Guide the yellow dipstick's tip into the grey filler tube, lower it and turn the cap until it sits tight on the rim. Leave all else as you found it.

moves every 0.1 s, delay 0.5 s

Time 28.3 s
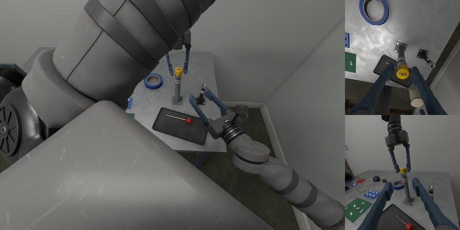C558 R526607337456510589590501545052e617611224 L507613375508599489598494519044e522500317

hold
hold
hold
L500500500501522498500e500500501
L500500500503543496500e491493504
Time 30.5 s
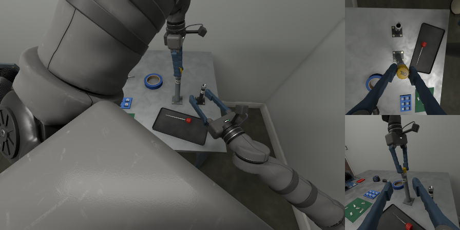C558 R526607337456510589590501545052e617611224 L507614375508599488476490403030e514494321

L500499500506565491500e498498499
L500499500506566491500e498498500
L500499500505566491500e497498501
L500499500505565491500e497498502
L500499500504565491500e496498503
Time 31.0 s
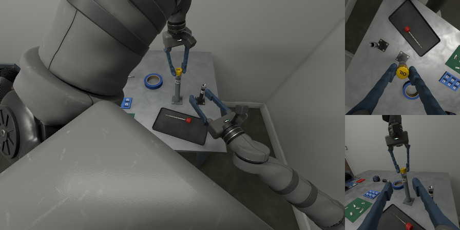C558 R526607337456510589590501545052e617611224 L507614375507599488403503474030e514494320

L500499500504565491500e496499503
L500499500504566492500e496499503
L500499500504566492500e497499503
L500500500505566492500e498499502
L500500500505565492500e499500501
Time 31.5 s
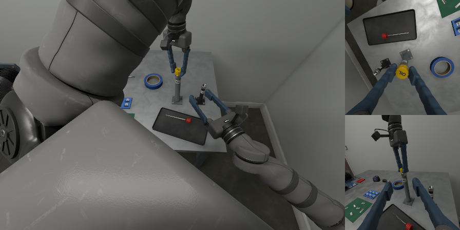C558 R526607337456510589590501545052e617611224 L507614375506599490419511558030e515494319

L500500500505562492514e500500500
L500499500504544495500e500500499
Le500499499
L500500500502508499500
hold
